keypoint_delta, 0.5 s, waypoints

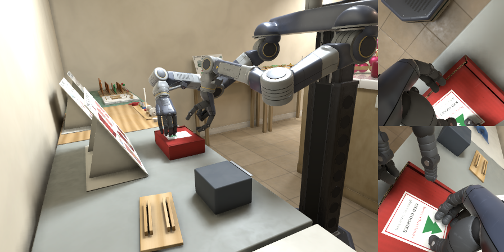R -92 320 957, 0 100 0, 29 0 -96, 25, tips 15 27 124, 21 67 125, 4 68 126, -12 68 122, -28 70 109. L 3 289 953, -76 63 -17, -60 -78 -18, 52, tips 15 -14 124, 24 -83 125, 6 -79 125, -10 -40 66, -22 -39 59. Base. Camera 397, -2 30 95, 100 6 0

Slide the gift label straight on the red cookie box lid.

R510506504501500496499500504t500500500i500500500m500499499r500500500l500501500 L528478408497504540495496524t500500500i500504500m500500500r500500499l500500499 B500500500
